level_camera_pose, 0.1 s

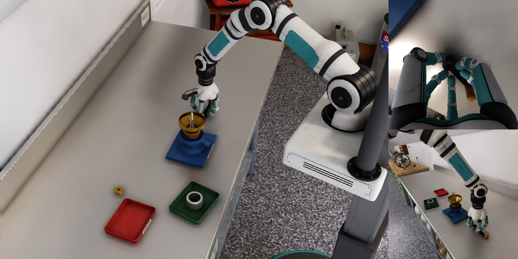R 49 1313 1611, 0 100 0, 32 0 95, 39, tips 0 -38 145, 18 -4 143, 16 15 144, -16 15 144, -17 -5 143. Base. Camera 1335, 0 66 75, 100 0 0
R512828653500600500532500595039t500500500i500500500m500500500r500500500l500500500 B500500500

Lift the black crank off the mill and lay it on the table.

R512818653501600500532500595079t500486501i523491503m512523502r489523502l474491503
